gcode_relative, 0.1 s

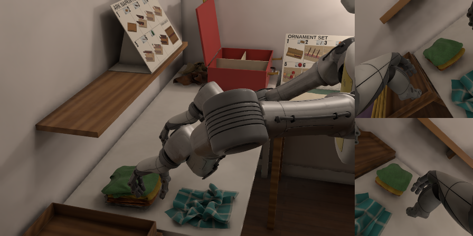R 644 0 165, 4 2 -100, 100 5 5, 48, tips 13 18 134, 25 83 136, 7 83 136, -11 84 132. L 643 252 163, 5 -2 -100, -100 5 -5, 48, tips 13 -19 134, 24 -83 135, 6 -83 135, -11 -84 131. Base. Camera 261 1148 888, 28 -85 -45, -96 -29 -4

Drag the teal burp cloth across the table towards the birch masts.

T1 G91 G1 X-1.4 Y-0.8 Z0.9 A0.0 B0.0 C0.0 S48.6
T2 G91 G1 X-1.4 Y-0.8 Z1.1 A0.0 B0.0 C0.0 S48.4
M100 (base) -20.5 -14.2 -0.1
